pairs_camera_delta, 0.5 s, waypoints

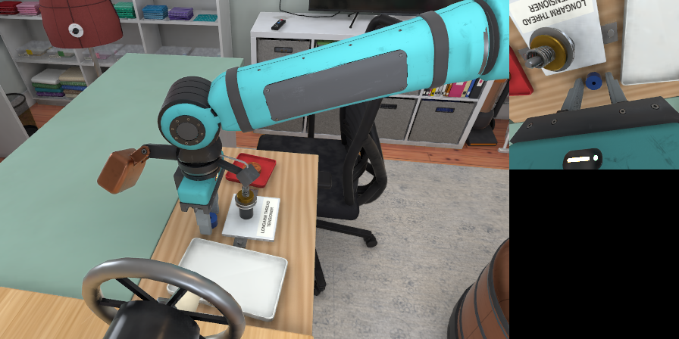R -84 90 627, 2 76 65, -17 64 -75, 41. Camera 1242, -2 -76 -65

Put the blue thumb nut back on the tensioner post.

position x=+0 y=+0 z=+0 rotation rx=+0.0 ry=+0.6 rz=+0.5 grip=-40
